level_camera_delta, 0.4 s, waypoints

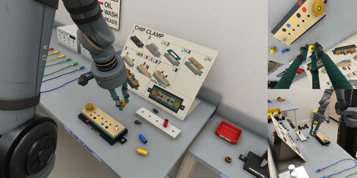R -4 430 521, 25 93 27, -81 5 59, 27. Base. Camera 502, 6 57 82, 100 -10 0

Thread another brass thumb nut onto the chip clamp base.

R495480470479415472494 B500500500
